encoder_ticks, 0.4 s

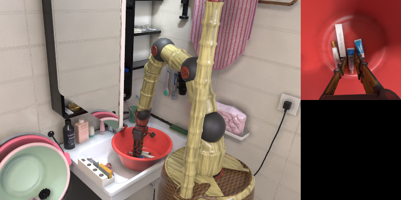R joints 13 32 39 94 7 12 -36, 525 -107 27, 5 1 -100, -29 96 0, 28. Torso joints 264. Camera -426 836 971, 63 -67 -40, -71 -70 6
2196,2408,2494,3117,2123,2189,1636,28,264

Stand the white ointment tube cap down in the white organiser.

2193,2413,2491,3118,2094,2190,1666,16,264
